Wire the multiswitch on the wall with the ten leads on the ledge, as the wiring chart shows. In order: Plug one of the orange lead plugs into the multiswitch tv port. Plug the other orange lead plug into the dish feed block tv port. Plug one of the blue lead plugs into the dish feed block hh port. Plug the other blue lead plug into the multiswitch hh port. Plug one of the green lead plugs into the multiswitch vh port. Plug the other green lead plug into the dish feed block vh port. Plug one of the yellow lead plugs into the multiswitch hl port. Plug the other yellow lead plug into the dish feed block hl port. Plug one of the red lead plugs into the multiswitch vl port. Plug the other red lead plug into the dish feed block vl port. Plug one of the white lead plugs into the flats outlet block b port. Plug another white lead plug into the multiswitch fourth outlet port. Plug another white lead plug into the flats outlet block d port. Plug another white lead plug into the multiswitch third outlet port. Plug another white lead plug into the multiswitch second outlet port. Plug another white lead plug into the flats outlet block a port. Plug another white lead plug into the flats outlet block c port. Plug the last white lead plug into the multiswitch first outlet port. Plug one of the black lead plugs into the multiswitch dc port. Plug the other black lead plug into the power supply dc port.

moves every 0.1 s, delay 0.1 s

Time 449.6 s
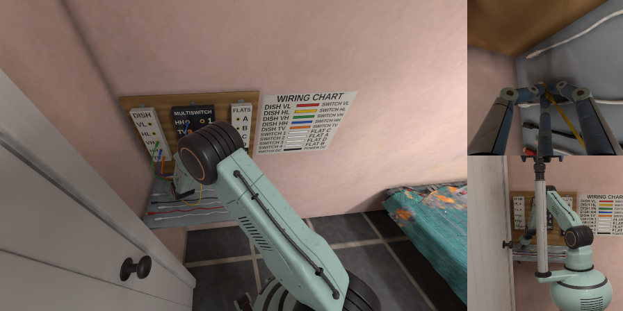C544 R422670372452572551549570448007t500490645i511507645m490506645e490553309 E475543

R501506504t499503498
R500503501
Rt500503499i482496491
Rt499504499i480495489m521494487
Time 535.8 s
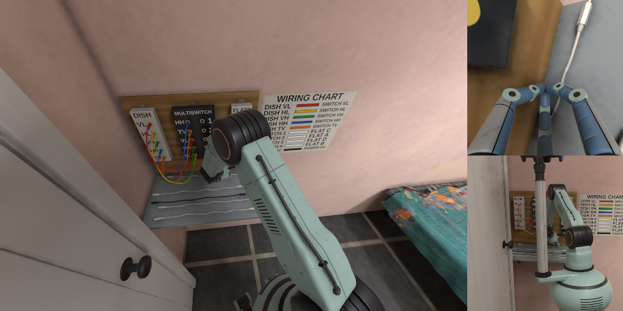C544 R491671398521572566479569431003t500490647i508505646m491505646e504551319 E475543

R500507498
R501504494
R502502488
R502501484m500502501
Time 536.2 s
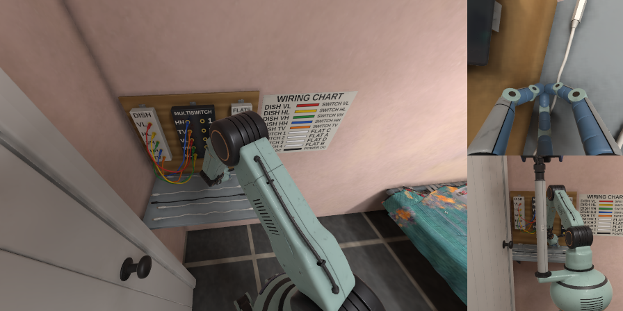C544 R491673395521572566479569431002t500490647i507503645m491503646e503552319 E475543

R502501482i502503502
R502501482
R502501482i502504502m500503501
R502501481
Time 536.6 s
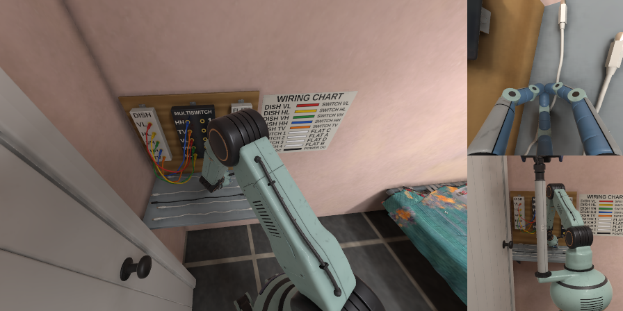C544 R492673388521572566479570431002t500490647i508503646m491503646e503549317 E475543

R503501481t500495500i507507502m495507501
R502499484i508508502m494507501
R502496487i509509502m493508501
R501492492
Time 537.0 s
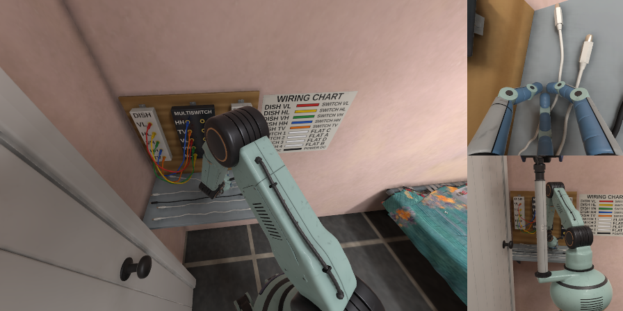C544 R493672381521572566479570431014t500485647i513508647m487508647e502546314 E475543

R500490497500500500500i505506501
R500494500i501500500m500498500
Ri498497499m502497500
Ri497496499
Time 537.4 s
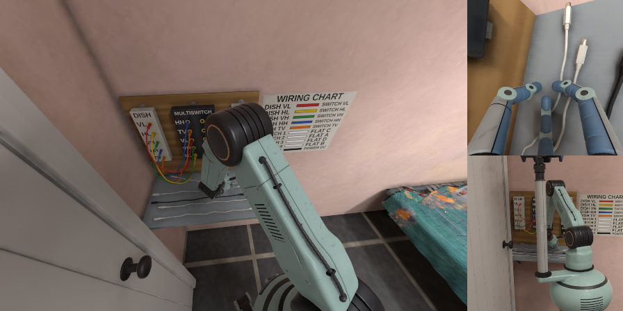C544 R493669380521572566479570431019t500485647i517511648m485510647e503544312 E475543

Ri497497499
R500499500t500494500i503501499m496502499
R502498500500502500500
R506497500500505500500
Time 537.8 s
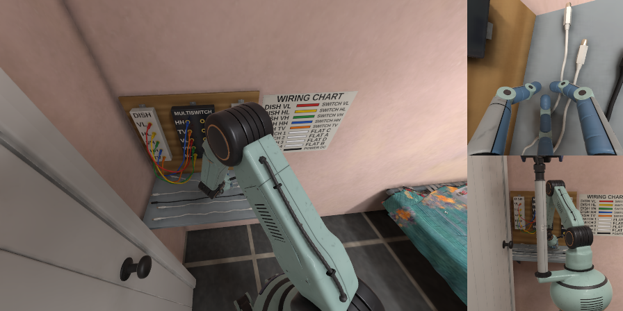C544 R493669380522572566478570432022t500481647i516510646m484510646e503544312 E475543

R512496502500510500500
R517495502500514501500
R521496502500517501500
R523497502500519500500
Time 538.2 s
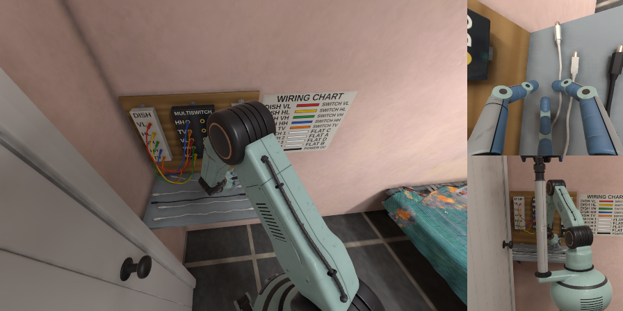C544 R500667381533572561464569437026t500479647i518511646m482511646e505543313 E475543

R522497502500519500500
R522497501500519500500
R523496501500520500500
R523496502500520500500
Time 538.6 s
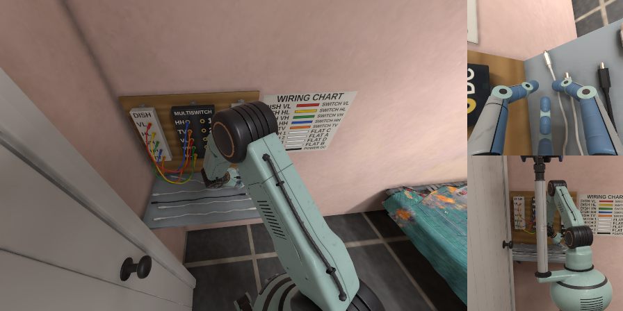C544 R511665381549572548447569450026t500479647i518511646m482511646e506545315 E475543

R522497502500519500500
R523497502500519500500
R520498502499517501500
R516501501499514501500
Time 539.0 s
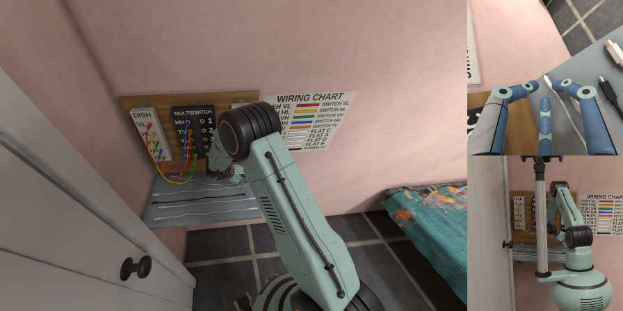C544 R521664381560573533435568466026t500479647i518511646m482511646e509546319 E475543

R510503501500510500500
R505504501
R502502500500502500500
hold
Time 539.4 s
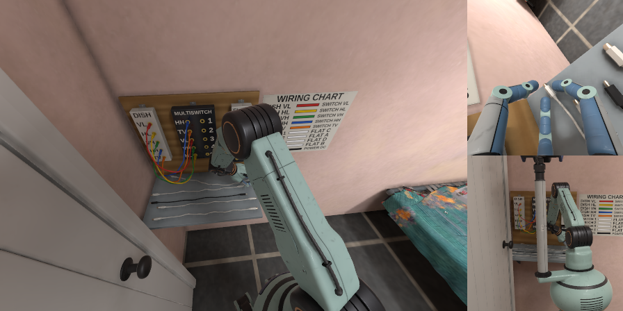C544 R524666381562573527432568473026t500479647i518511646m482511646e510548321 E475543

R500500500
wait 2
R499503504
R497506507500500499500
R497509508500501499500
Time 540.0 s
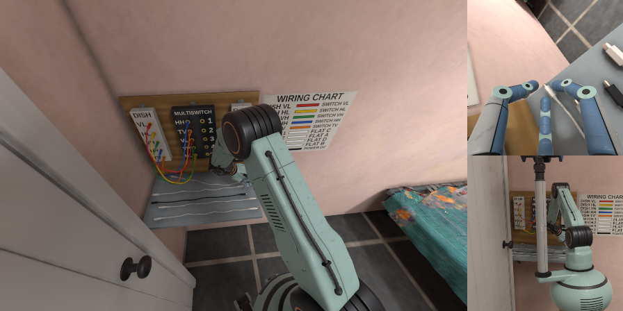C544 R523666382563573527432568473026t500479647i518511646m482511646e509550322 E475543

R497510507
R499509504
R500507501t500506500i496498500m503497500
R500505500
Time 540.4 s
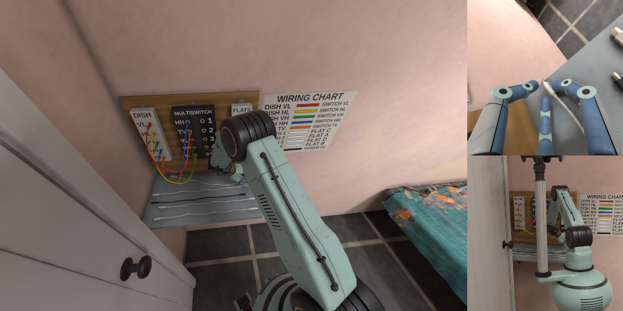C544 R523670385564573526432569473026t500479647i518511646m482511646e508554324 E475543

R499503500i496497500m504498500
Rt500506500i496497500m504498500
R500501500t500505500i496497500m504498500
Rt500505500i496498500m504498500
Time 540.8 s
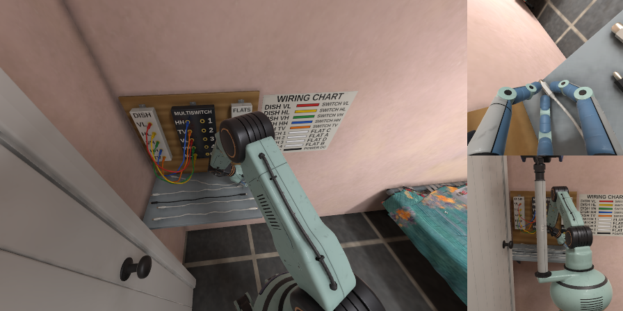C544 R522672385563573526432569473014t500487647i514508647m486508646e508555324 E475543

Rt500506500i496498500m504498500
Rt500505500i499500500m500501500
Rt500505500m499500500
Rt500506496i489494494m510494494
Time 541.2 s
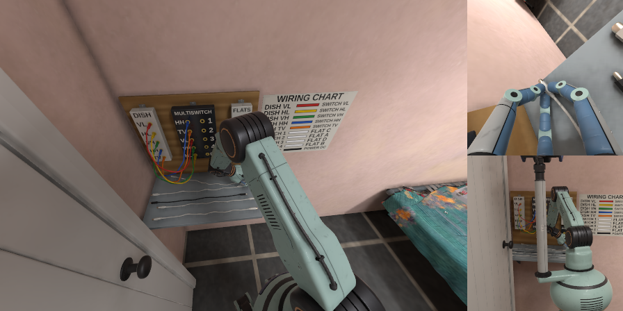C544 R522672385563573526432569473007t500493647i512507647m488507647e508555324 E475543

Rt500515489i476487484m524487484
Rt500524480i467481470m534481471
Rt500524480i466482468m534482469
Rt500523482
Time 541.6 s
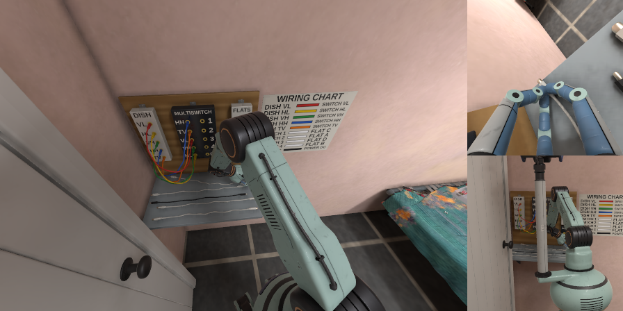C544 R522672385563573526432569473000t500498643i509504645m491503645e508555324 E475543

hold
hold
R500496500
R500491500
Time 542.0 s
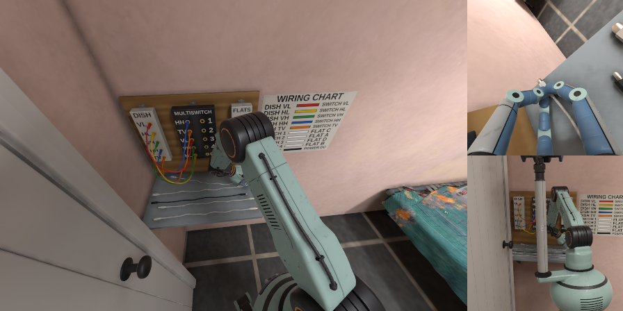C544 R522671385563573526432569473000t500499643i509504645m491503645e508554324 E475543

R501481498499498500500
R503472494498495499500
R507464489497490499500
R509459484495485498500
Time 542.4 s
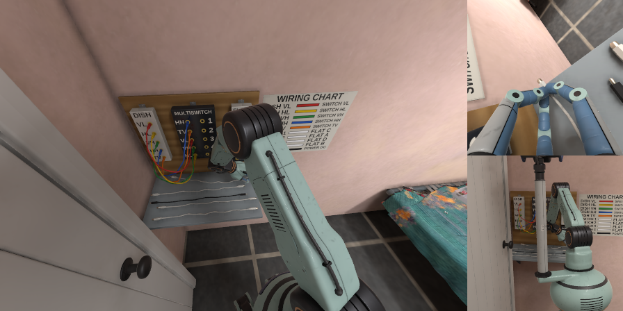C544 R524660382561573530435568466000t500499643i509504645m490503645e512544318 E475543

R511456481494483498500
R511455479494482498500
R512456479495482497500
R512457479495482497500
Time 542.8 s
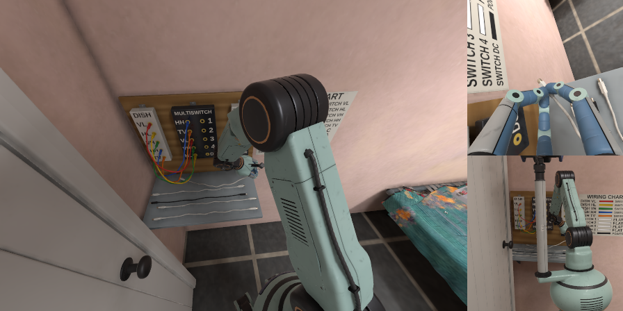C544 R528640374554574540450566445000t500499643i509504645m490503645e522526301 E475543

R512458479495482498500
R512457478496482498500
R512459479496482497500
R510461480497482497500
